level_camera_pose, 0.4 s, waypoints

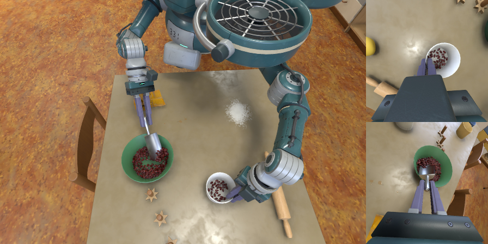R -125 560 326, 10 74 -67, -80 -33 -50, 14. L 143 611 99, -27 96 -10, -74 -13 66, 4. Camera 1249, 0 86 50, 100 0 0
R469640331510574433420467450014 L536653275473596490426487566004

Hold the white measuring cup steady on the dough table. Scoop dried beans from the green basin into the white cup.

R466641335522561424409485462000 L536653275473596490426487566000
